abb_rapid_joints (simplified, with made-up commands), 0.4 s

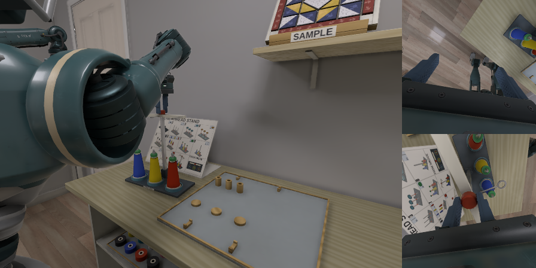R joints 119 5 -125 47 -48 90 148, 588 -88 1132, 0 0 -100, -90 43 0, 30. L joints 136 41 -118 72 -60 104 -154, 494 308 1231, 0 0 -100, 0 -100 0, 110. Torso joints 413. Base. Camera -224 -430 1217, 96 20 -22, 20 -98 -1
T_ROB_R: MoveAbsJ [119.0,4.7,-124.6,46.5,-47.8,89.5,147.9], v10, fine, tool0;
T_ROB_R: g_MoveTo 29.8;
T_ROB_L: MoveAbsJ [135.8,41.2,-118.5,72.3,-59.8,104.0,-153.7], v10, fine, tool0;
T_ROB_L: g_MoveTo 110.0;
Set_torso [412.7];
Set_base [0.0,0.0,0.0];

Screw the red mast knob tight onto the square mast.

T_ROB_R: MoveAbsJ [120.6,3.8,-129.3,47.0,-43.0,87.9,169.2], v50, fine, tool0;
T_ROB_R: g_MoveTo 40.9;
T_ROB_L: MoveAbsJ [135.8,41.2,-118.5,72.2,-59.8,104.0,-153.7], v10, fine, tool0;
